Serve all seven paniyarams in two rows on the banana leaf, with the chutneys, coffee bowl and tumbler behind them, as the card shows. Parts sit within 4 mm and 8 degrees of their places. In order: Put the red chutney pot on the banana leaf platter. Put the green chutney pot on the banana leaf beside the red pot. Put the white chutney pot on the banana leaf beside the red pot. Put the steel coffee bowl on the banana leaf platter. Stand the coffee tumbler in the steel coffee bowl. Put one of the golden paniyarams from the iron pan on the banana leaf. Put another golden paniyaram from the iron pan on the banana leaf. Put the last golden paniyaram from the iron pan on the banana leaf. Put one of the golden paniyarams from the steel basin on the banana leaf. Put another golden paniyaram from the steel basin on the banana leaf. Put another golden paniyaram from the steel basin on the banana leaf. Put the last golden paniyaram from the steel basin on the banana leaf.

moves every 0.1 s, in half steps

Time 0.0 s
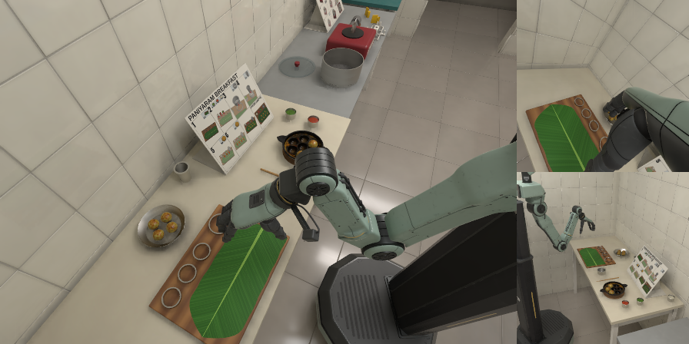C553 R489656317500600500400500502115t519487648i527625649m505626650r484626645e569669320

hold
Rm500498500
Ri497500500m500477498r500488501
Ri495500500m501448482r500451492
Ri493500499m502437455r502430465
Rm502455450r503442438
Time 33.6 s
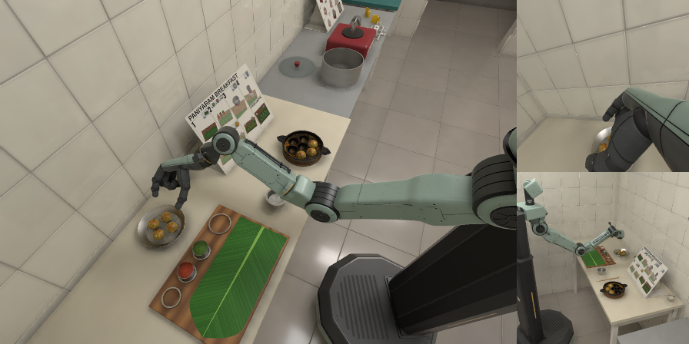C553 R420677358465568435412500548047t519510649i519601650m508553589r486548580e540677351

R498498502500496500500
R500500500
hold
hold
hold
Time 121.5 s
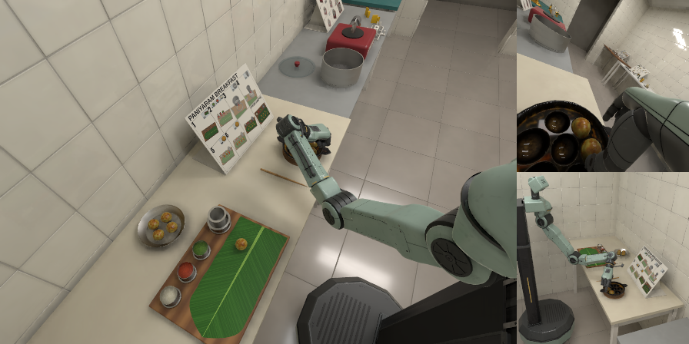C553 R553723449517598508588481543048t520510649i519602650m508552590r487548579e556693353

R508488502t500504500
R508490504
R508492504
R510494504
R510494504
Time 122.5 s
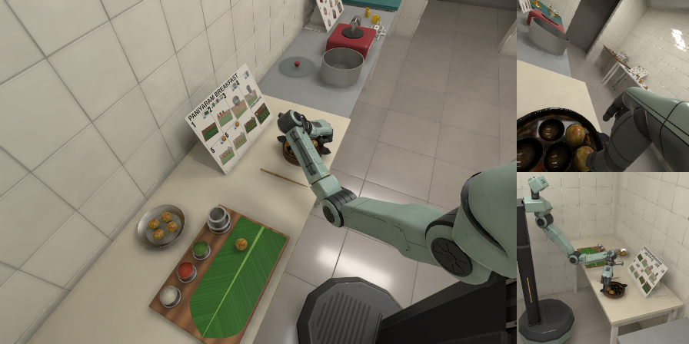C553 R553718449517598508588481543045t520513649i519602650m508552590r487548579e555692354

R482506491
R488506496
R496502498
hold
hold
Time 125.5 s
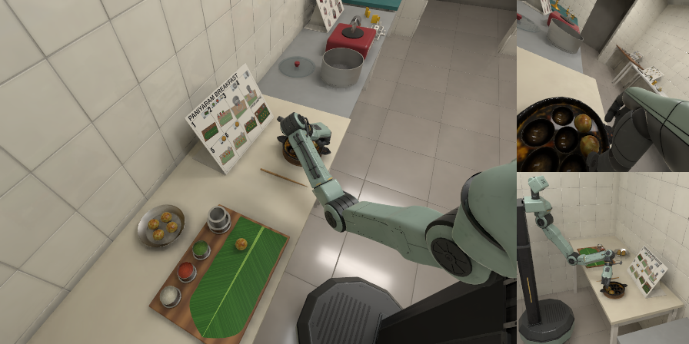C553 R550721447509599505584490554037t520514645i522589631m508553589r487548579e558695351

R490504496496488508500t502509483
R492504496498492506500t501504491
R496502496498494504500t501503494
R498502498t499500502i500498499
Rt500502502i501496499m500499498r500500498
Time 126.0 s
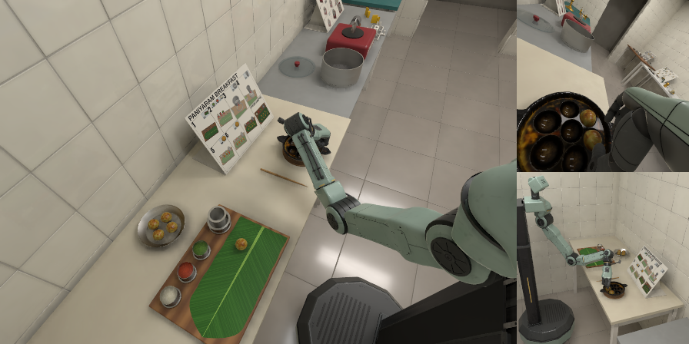C553 R548722446504600503580495560028t521523630i522588630m508553590r487548579e559696350

Rt501501498i500501500m500499500r500500501
Rt501501498i500501500r500500501
R500502500t501501497i500502500m500500501
R500514500
R500528500
R500536500
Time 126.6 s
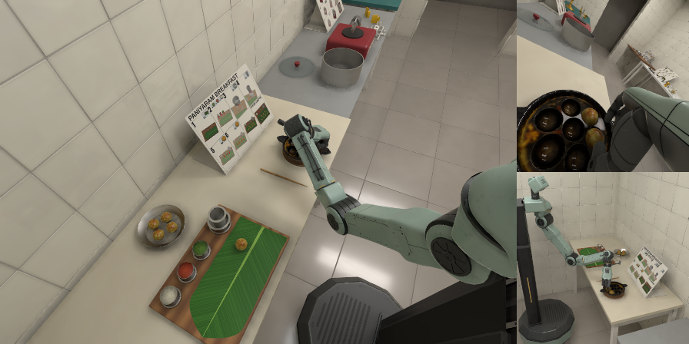C553 R548725446504600503580495560026t522525629i522588630m508552590r487548580e559696349

R500536500
R500530498
R500520498
hold
R500508500
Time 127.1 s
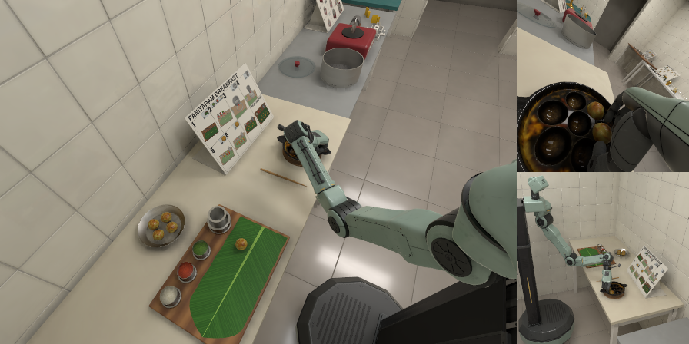C553 R548731446503600503580496560025t522525628i522588630m508552590r487548580e560697348

Rt500501501i500499500
R500508500500500500500t500504501i500495500
Rt501508501i501492500
Rt501510501i501490501
Rt501501501i500499500m500500499r500500499
Rt500501500i500499499m500500496r500500497
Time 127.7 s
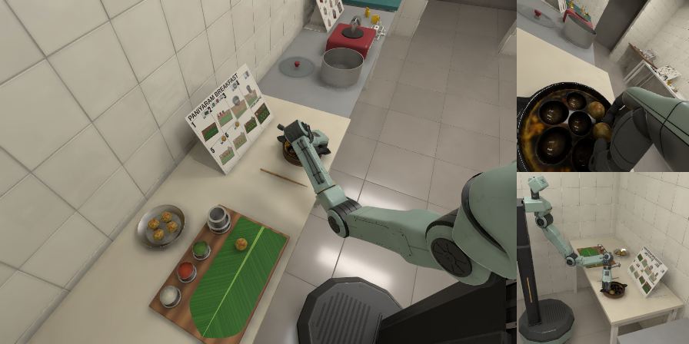C553 R547731446503600503580496560017t522530629i523581631m508552589r487548580e560697348

Ri500499498r500500496
Rt500503500i500497499m500500496r500500496
Rm500500496r500500497
Rm500500496r500500497
Ri501496499m500500496r500500497
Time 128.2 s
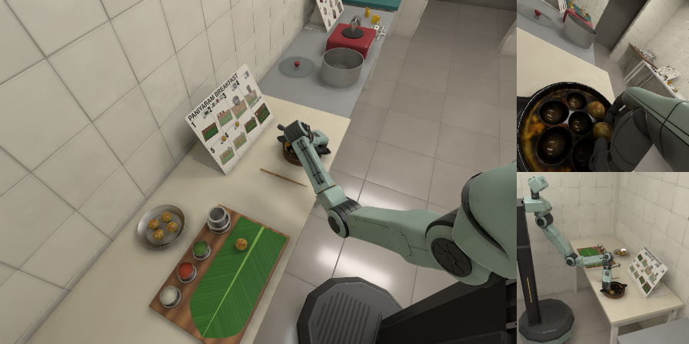C553 R547731446503600503580496560017t522531628i523582630m508552582r487548574e560697348

R502506500m500500496r500501497
R502504500
R502500500m500501498r500501498
R502496500
R502492500r500501498
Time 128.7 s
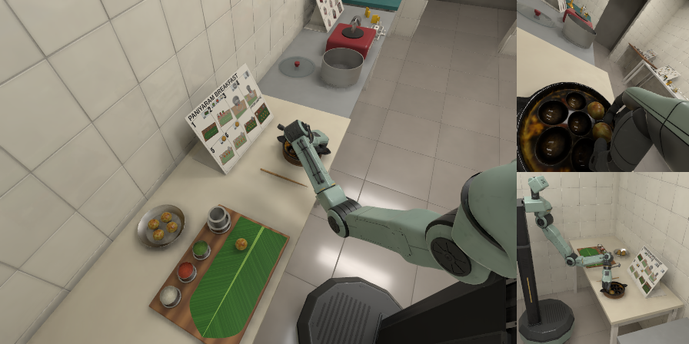C553 R548731446503600503580496560017t522531628i523581630m508553578r487550570e560698348

R502486500
R500482500t500504499i500497499
R500480500i500498500
R500480500t500503500i500498500
R500482500t500499501i500500501m500499512r500498511
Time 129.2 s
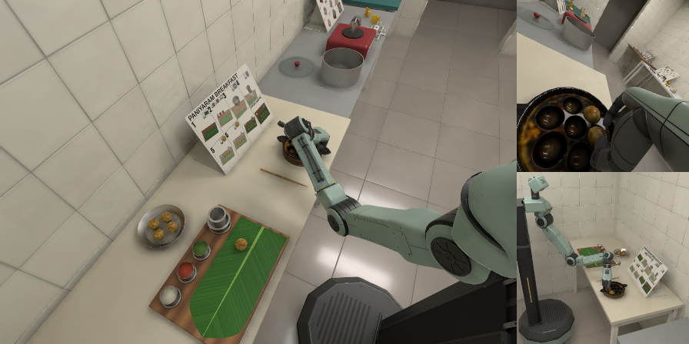C553 R548726446503600503580496560011t522535628i524577629m508553578r487550569e560697349

R500490500t500501501i500499501
Ri500499500m500500508r500499508
Rt500499500i500500501m500501502
R500498500t500497500i499504500
R500494500t500494500i499507500
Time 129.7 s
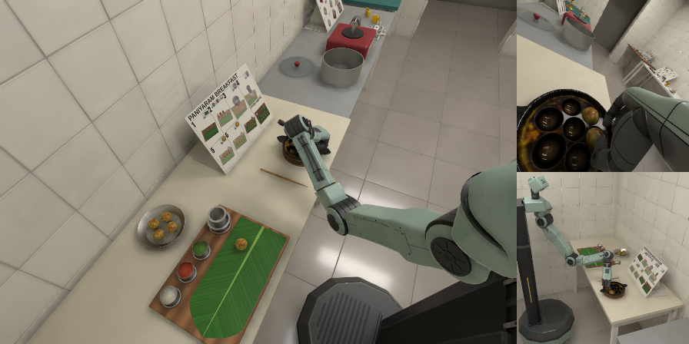C553 R548725446503600503580496560011t522535628i524577631m508552589r487548579e559696349

R500490500t500491502i499510500
Rt500492501
Rt500495500
hold
hold
hold
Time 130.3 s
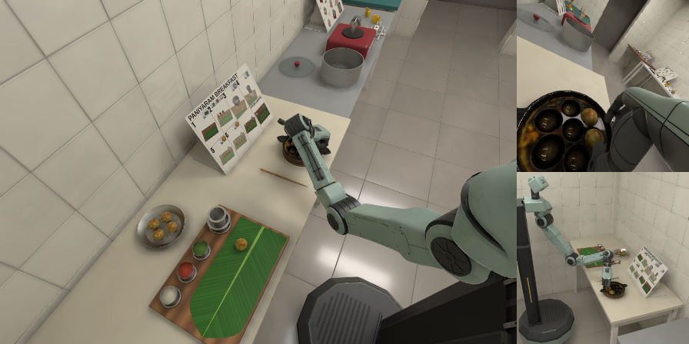C553 R548724446503600503580496560026t522525629i522588631m508553590r487548579e559696349

R500512500
R500526500
R500532498
R500530498
R500526500
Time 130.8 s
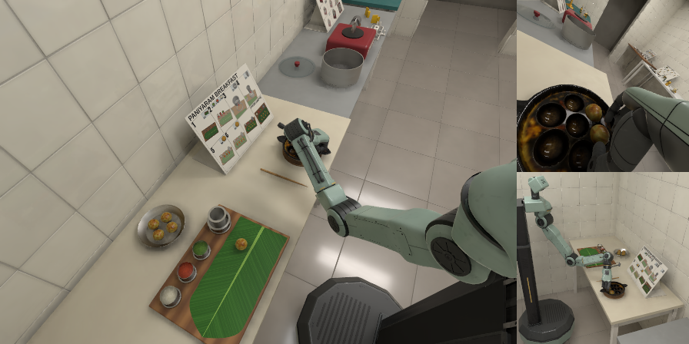C553 R548730446503600503580496560026t522524629i522588631m508553590r487548579e560697348

R500518498
R502510498
hold
Rt500501501i500498500
Rt500505501i500495500
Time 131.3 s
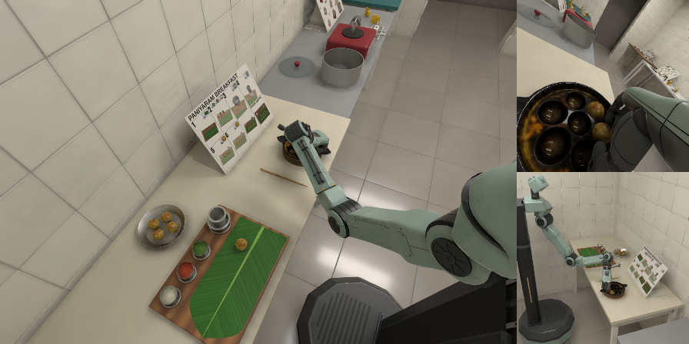C553 R548731446503600503580496560025t522525628i522587630m508553590r487548579e560698348

Rt500508500i501491500
Rt500511500i500495500
Ri500495500
R502508500t500497500i500498499
Rt501498500i501495498m500500497r500500497
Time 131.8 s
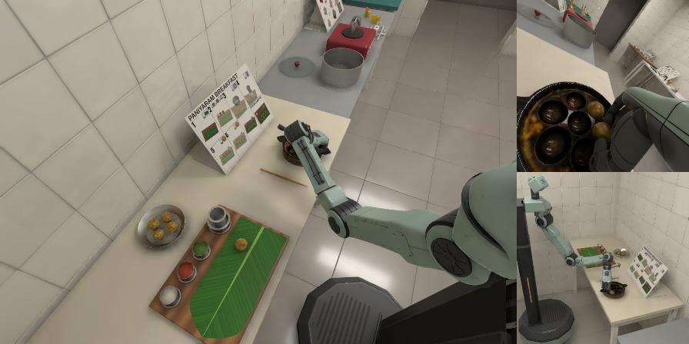C553 R548731446503600503580496560018t522530628i523581631m508553589r487548579e560698348

Rt501499500m500499496r500500496
Rt501501501m500500496
Rm500500496r500500497
Rt500501500m500500496r500500497
hold
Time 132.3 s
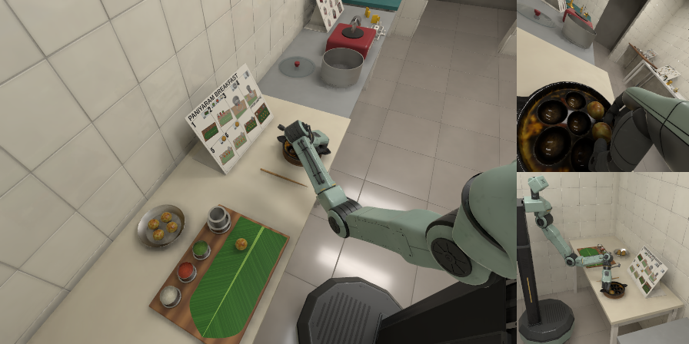C553 R548731446503600503580496560018t522530628i523581631m508552583r487548573e560698348

Ri501495499m500500496r500501497
hold
R500504500
R500502500m500501498r500501498
R500498500
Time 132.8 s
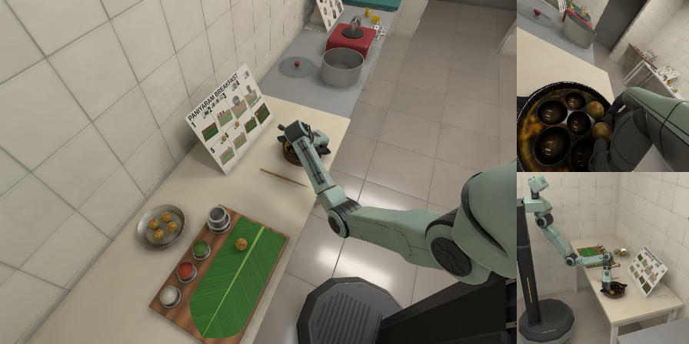C553 R548731446503600503580496560018t522530628i523581631m508553579r487550570e560698348

R500492500
R500486500
R500482500
R500480500
R500478500
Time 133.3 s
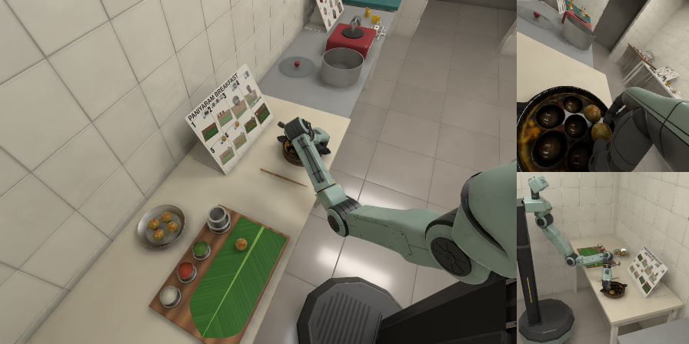C553 R548727446503600503580496560018t522529628i523580631m508554578r487550569e560697348

R500480500
R500486500
R500492500
hold
hold
hold
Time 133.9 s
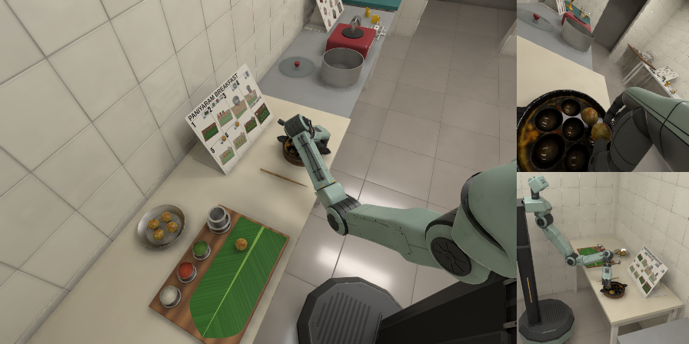C553 R548724446503600503580496560018t522529628i523580631m508554578r487550569e559696349

R500490500
R500480498500498500500
R496480494500492500500
R490484486500484500500
R479486469500476498500
